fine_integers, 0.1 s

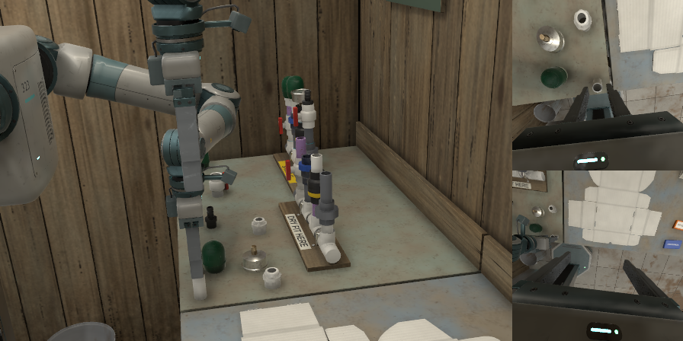R 417 -315 397, 0 0 -100, 0 -100 0, 128. L 395 -45 77, 0 0 -100, 3 -100 0, 43. Base. Camera 440 -1114 682, 8 93 -36, 99 -11 -6
41749,-31518,39655,-31398,9,24,12800,39485,-4491,7658,31377,466,-44,4320,0,0,0

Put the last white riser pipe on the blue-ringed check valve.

41751,-31512,39647,-31415,8,25,12800,39404,-4439,4877,31393,472,-49,4320,3,0,1
